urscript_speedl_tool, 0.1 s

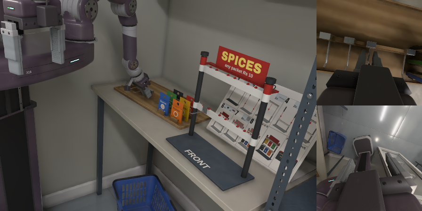R -228 182 565, 1 100 0, -48 1 -88, 94. L -3 564 1389, 41 84 36, 66 0 -75, 22. Base. Camera 601, 4 41 91, 99 -10 0

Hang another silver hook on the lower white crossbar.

speedl(in_tool([0.000, 0.000, 0.000, 0.00, 0.00, 0.00]), a=5) # right
rq_move(0) # right
speedl(in_tool([0.001, 0.002, 0.004, 0.00, 0.00, 0.00]), a=5) # left
rq_move(195) # left
set_base([0.000, 0.000, 0.00])
